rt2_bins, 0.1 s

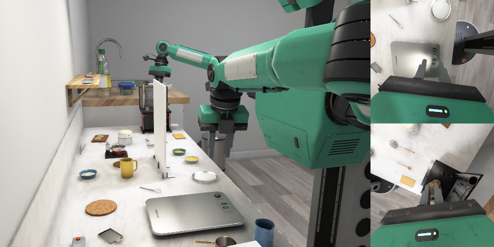R 363 -752 208, 20 13 -97, 55 -84 0, 11. L 371 76 157, -3 -25 -97, -99 17 -1, 30. Base. Camera 663 759 405, -28 -93 -23, -96 28 1

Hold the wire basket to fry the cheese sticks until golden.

0 128 128 126 128 128 128 236 128 128 128 128 128 128 185 128 128 128
